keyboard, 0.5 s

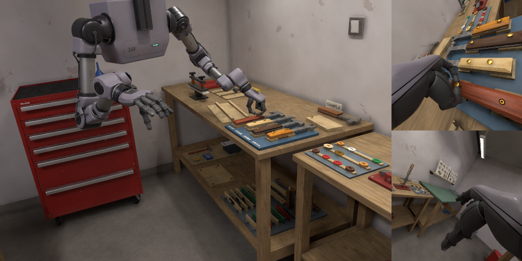R -149 330 966, 49 83 -28, 64 -56 -52, 96, tips 15 -12 123, 26 105 124, 5 106 125, -16 106 122, -40 102 103. L 270 555 1569, -1 100 0, -92 -1 38, 2, tips 15 -34 108, 22 -56 109, 5 -45 62, -12 -42 56, -28 -40 51. Base. Camera 606, -3 36 93, 100 8 0

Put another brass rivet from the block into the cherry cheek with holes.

L> f3 x2
